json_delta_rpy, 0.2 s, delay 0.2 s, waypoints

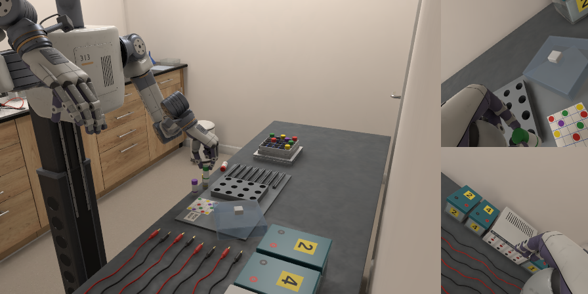R 444 -376 422, 0 0 -100, 100 0 0, 96, tips 15 -12 123, 21 106 124, 4 106 125, -13 107 122, -28 104 102. L 453 97 125, 0 0 -100, -99 -17 0, 7, tips 15 -30 124, 15 -61 125, 6 -43 73, -10 -40 64, -22 -39 58. Base. Camera 985 -832 632, -42 82 -38, 89 45 -1

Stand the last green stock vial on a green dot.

{"right": {"position": {"x": 0.4, "y": 0.0, "z": 0.0}}, "left": {"position": {"x": 26.3, "y": 103.0, "z": 30.0}, "rotation": {"roll": 0.1, "pitch": 0.2, "yaw": 0.0}, "grip": 0.00, "thumb": {"thumb_x": 1.0, "thumb_y": -13.4, "thumb_z": -4.0}, "index": {"index_x": 2.0, "index_y": 12.3, "index_z": -3.9}, "middle": {"middle_x": 0.0, "middle_y": -0.1, "middle_z": -4.5}, "ring": {"ring_x": 0.0, "ring_y": 0.1, "ring_z": -4.2}, "little": {"little_x": 1.4, "little_y": -0.5, "little_z": -2.8}}, "base": {"forward": 0.0, "left": 0.3, "turn_left": 0.0}}
